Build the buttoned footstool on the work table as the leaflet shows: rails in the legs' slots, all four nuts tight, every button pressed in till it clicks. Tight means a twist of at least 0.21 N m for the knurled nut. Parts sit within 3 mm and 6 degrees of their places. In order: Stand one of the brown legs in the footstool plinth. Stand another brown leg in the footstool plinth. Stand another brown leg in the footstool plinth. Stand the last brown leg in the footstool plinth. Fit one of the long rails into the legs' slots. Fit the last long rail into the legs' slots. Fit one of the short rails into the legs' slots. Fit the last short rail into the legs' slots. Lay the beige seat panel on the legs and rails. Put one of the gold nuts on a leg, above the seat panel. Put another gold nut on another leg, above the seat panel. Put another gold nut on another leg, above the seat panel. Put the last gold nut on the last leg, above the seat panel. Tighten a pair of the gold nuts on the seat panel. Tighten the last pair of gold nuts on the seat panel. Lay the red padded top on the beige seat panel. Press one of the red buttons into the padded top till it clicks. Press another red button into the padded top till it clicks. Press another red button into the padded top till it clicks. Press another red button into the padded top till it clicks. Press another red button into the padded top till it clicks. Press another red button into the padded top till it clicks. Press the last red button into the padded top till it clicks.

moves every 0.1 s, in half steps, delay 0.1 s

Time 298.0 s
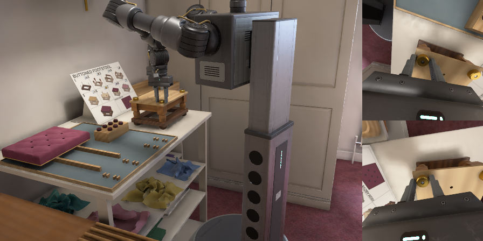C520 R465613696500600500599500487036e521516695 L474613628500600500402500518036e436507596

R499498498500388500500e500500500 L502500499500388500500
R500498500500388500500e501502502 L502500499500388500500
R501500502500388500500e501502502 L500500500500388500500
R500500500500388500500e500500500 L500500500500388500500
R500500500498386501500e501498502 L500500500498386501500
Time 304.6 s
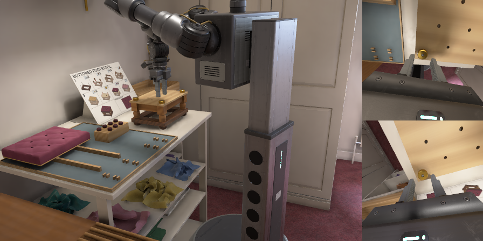C520 R465604696500600500448500414041e523517698 L474604628500600500555500583041e439496594

hold
B496500506
B490500517
R502498496 B482500530
R501494492 L503498493500500500500 B475499542
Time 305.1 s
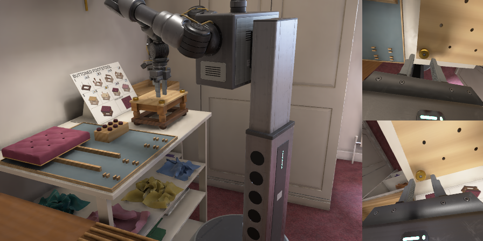C520 R463605691500600499451499413041e521517693 L474604624500600500553500585041e442496586

R500494490 L501498492 B469498553
B464498562
B460498567
R501500502 B456497573
B454497578
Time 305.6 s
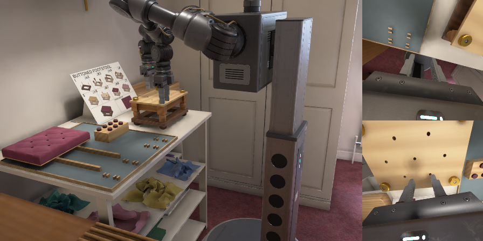C520 R456604655500600500471500404041e512517668 L481604591500600500533500594041e459496545

L503498498 B453496578
B453497577
B455497574
B458497569
B463497563
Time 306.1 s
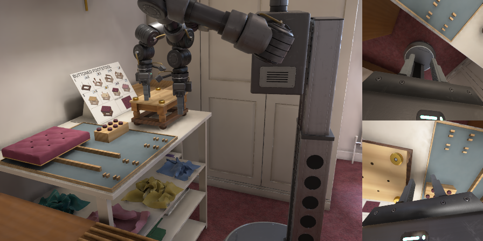C520 R459604606500600500499500400041e509517635 L502604553500600500505500600041e493496503

B468498553
B474498542
R498502504 L496500505 B480499531
R499502506 B487499520
B495499509
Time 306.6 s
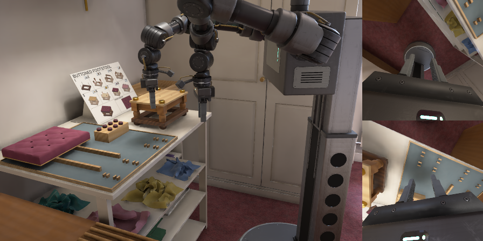C520 R468604580500600500516500401041e511517619 L519604534500600500488500599041e515496486

R496502505 B503499509
B511500518
R496502498 B518500532
R497502492 B525500544
L498502494 B532501556
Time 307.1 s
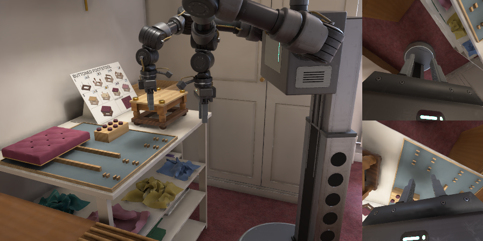C520 R462604571500600500522500403041e500517611 L516604529500600500482500598041e514496478

R499502496 B537502566
R498502497500498500500 B542503573
B545503577
R499500496 L500500497 B547503580
B547504581
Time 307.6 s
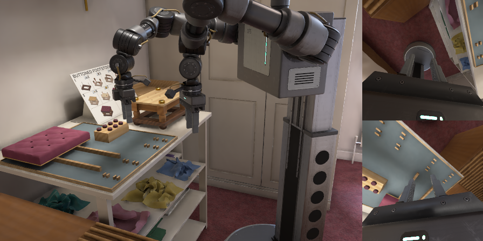C520 R444604534500600500544500410041e475517584 L506604504500600500461500592041e515496457

B547504582
B546504578
B543503571
B538503564
R501498504 B533502555
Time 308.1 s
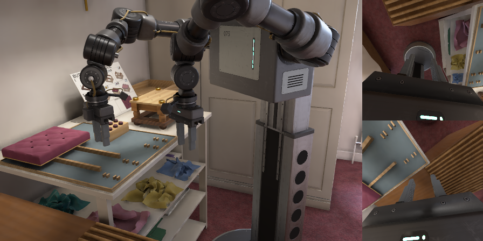C520 R434604476500600500569500428041e446517530 L501604467500600500435500576041e526496423

B527502544
R502496506 B521501533
L501498504e497494507 B512501520
R499498506 L499498506 B505501507
B502501496
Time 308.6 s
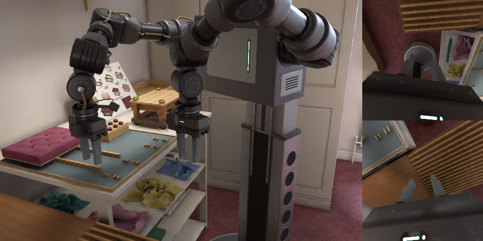C520 R434605452500600500578500437041e441517511 L503604452500600500425500567041e531495414

B502501486
R500500503500502500500 B504501475
L497502500 B506501466
R496502501 L496502501 B507501457
B508500448
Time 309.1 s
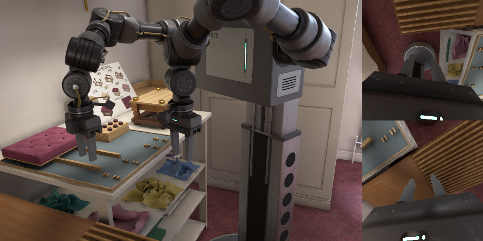C520 R427604462500600500572500431041e437517522 L495604456500600500431500572041e518495416

R499498506 B510500440
B512500433
L498500501 B512500428
L496500501500502500500 B513500424
B514500420
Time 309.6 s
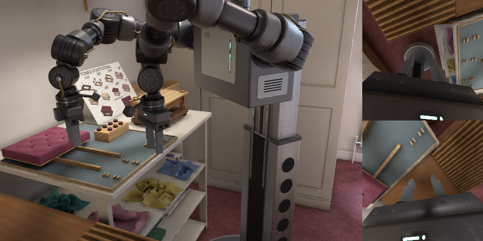C520 R408604493500600500554500416041e432517550 L473604472500600500450500586041e485495428

B514500416
R500500503 B514500413
R501500504 B515499414
B515499415
B514500418
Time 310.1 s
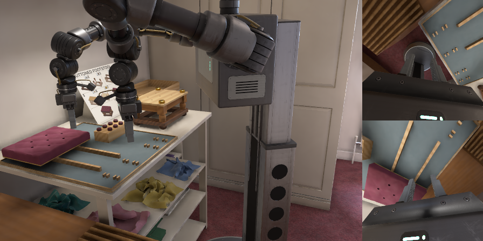C520 R396604538500600500527500404041e435517586 L451604498500600500478500598041e450495453

B513500421
B512500426
R502498499 B511500433
L502500499 B511500440
B510500448
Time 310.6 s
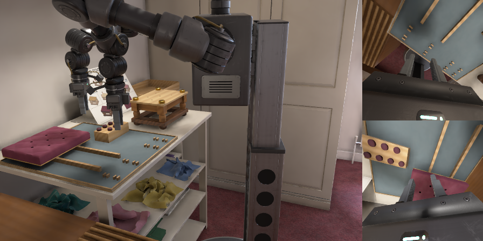C520 R397604578500600500501500400041e447517613 L440604525500600500504500600041e428495481

L500500497 B508500457
R500500497 B506500467
R500498497 B504500478
L502498496 B502500488
R499498496 L501500494500498500500
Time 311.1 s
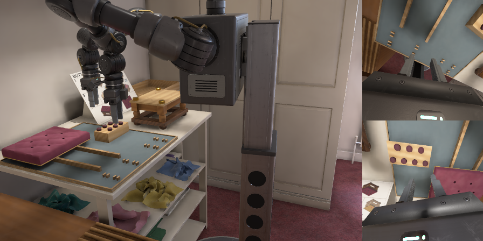C520 R401604597500600500488500401041e454517623 L437604539500600500517500599041e420495495

hold
hold
R500500500
hold
hold
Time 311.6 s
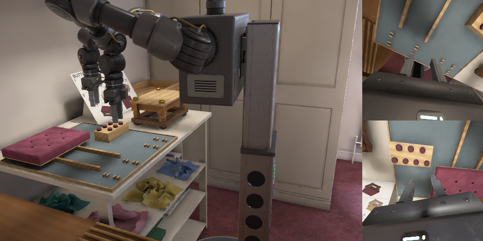C520 R401604597500600500488500401041e453517623 L437604539500600500516500599041e420495495

R497504500501492502534 L494500499500490500534
R490508497502482503500 L485502496501478502500
R484516494505466504500 L474506494501462502500
R478524496506454505500 L463508492503448500500
R471530494509442509500 L451510490504432502500
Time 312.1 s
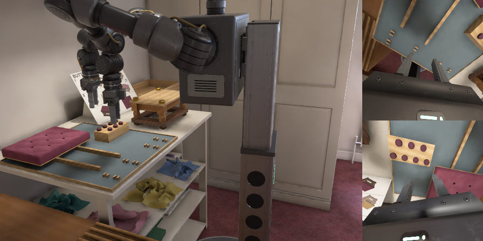C520 R399606596498600502501502400057e453518621 L434605538499600500501500600057e419496493

R467534494511432509500 L444512490505420504500
R464536494514426510500 L441512490505414504500e489518471
R463538492514424510500 L440512488504412502500e492516474
R464538491514428510500e494530477 L440512488506412501500
R468540493515434507500e492544486 L440512488507410503500
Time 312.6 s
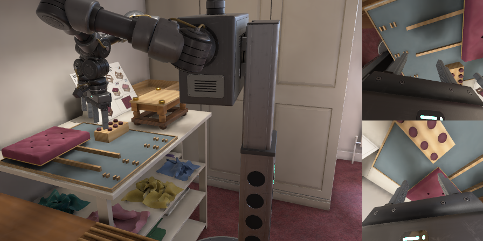C520 R389616594487599508564515424075e450524611 L418608535496600503429495570075e416503483

R472538495512446506500e496544488 L439512489507410503500
R478532496511458505500 L439512489508412501500
R487522495508472504500 L439512489508412501500
R493514497504484502500 L440512488508412501500
L439512487510410500500
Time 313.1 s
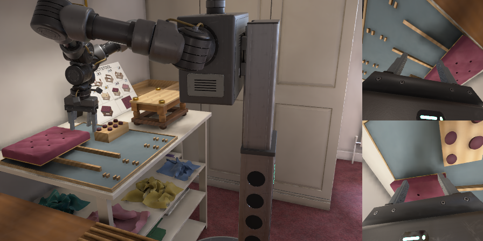C520 R383624593479597511587524457075e450531608 L402611532492600505400492495075e413510477

L439512489512410499500
R500500500 L439512489512412499500
L439512487512412499500
L440512488513412501500e497524492
L440512488513412501500e497528495
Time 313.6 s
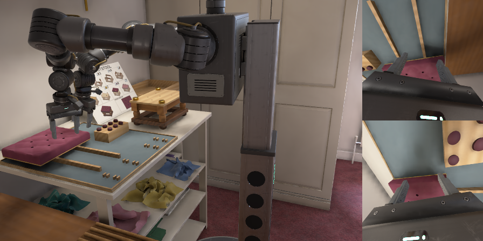C520 R383625593478597510588524458075e450531608 L387614530489599507430497428075e412517473

L439512489513412498500e497532495
L439512489515412497500e497532492
L439512489516412498500
L439512487516414498500
L440512488518412497500
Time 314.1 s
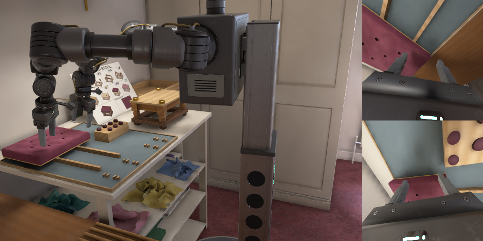C520 R383625593478597510588524458075e450531608 L369618526484598509512511401075e411527472

L440512488518412497500
L441514490518418497500
L446518489516424498500
L455518492513438498500
L467516494510452498500
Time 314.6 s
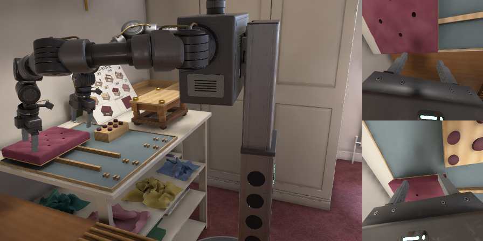C520 R383625593478597510588524458075e450531608 L354622523480597511576522439075e411537476

L478514496507466500500
L486510498503480500500
hold
L497502500500498500500
L500500500
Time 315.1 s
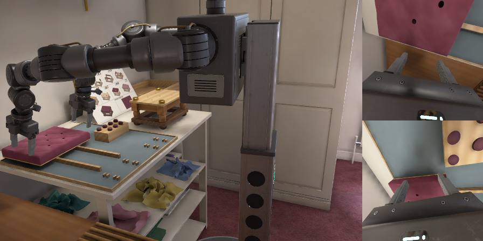C520 R383625593478597510588524458075e450531608 L350625522479597510588524458075e411540480

hold
hold
hold
R498514501500498500500 L500514500
R498532501e500534497 L500532500501498502500
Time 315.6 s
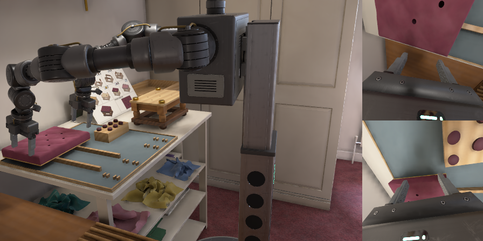C520 R383626593478597510588524459075e450532608 L350626522478597510588524459075e411540480

R498544501e500544497 L500544500e503524508
R500548500 L500548500500500500500
R499542498 L501540504
R500536497 L505536504
R497518492 L505518507
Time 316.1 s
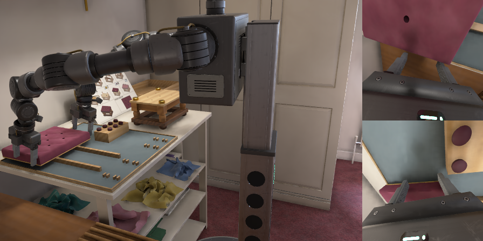C520 R383637593479597510588524459075e450542605 L350637523478597510588524459075e412547483

R496508491e502518486 L504506509
R495500489e502512486 L505500511
R496500491e501506487 L505500511
Re500502490 L505500511
hold
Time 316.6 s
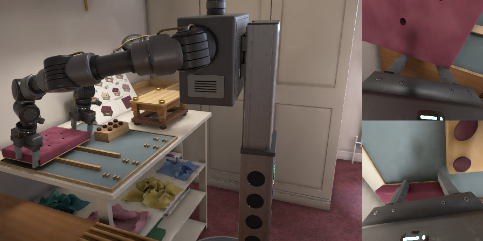C520 R382638592479597511588524459075e450545602 L350638524478597510588524459075e412548484

hold
hold
R499486491 L504486509
R499470491 L504470509
R498450490500500503500 L502450510
R499436491 L504436509
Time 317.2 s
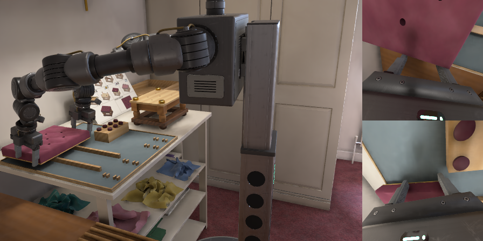C520 R382635592479597511588524460075e450541604 L350634524478597510588524458075e412544482

R499430491 L505430511
R499428491 L504428509
R498430490 L502430510
R498430490 L502430510
R499430491 L504430509
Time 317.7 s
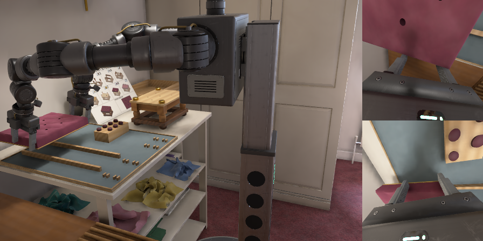C520 R382617592478597511588524460075e450528608 L350617524478597510588524458075e411534478

R499430491 L505428511
R499430491 L504430509
R499434491 L504434509
R499446491 L504446509e502464503
R498462490 L504460509e503462505
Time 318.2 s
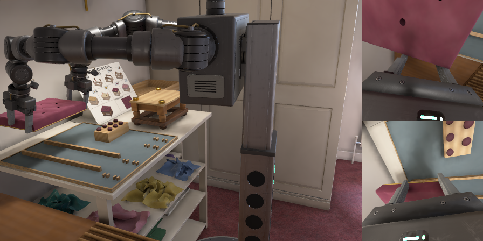C520 R382601592478597511588524460075e451518609 L350601524478597510588524459075e411524477

R499478491 L504478509e502478506
hold
L502496510
hold
hold
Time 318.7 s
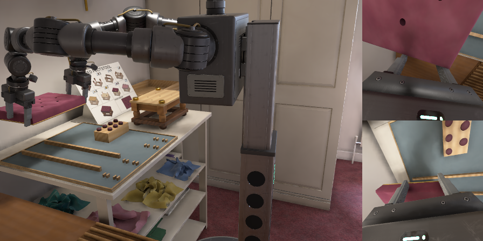C520 R382597592478597511588524460075e451516609 L350597524478597510588524458075e411521478

hold
R499496488 L505496507 B500500499
B500500498
B500500495
L502496510 B500500493
B500500490
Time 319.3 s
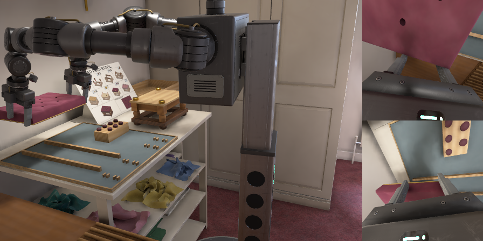C520 R382597593479597511588524459075e452516610 L350597525478597510587524457075e411521479

B500500488
B500500486
B500500485
B500500484
B500500483
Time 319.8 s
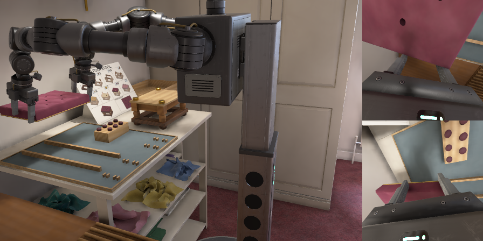C520 R385597601479597512586524455075e455516613 L350597534479597511585524454075e409521484

B500500483
B500500483
B500500484
B500500486
B500500488
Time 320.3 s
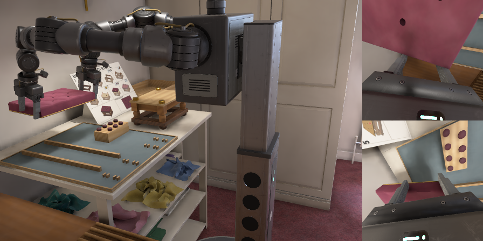C520 R390597610480597513583524450075e460516619 L351597546479597512582524448075e406521493

B500500489
B500500492
B500500495
hold
B500500498
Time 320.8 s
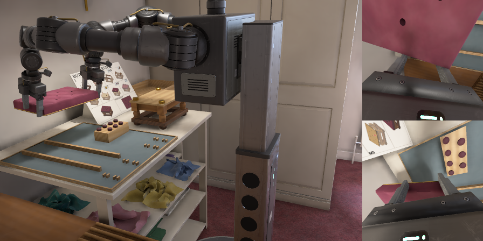C520 R392597615480597514581524447075e463516621 L351597552480597513581524446075e405521497

B500500497
B500500494
B500500491
B500500489
B500500487
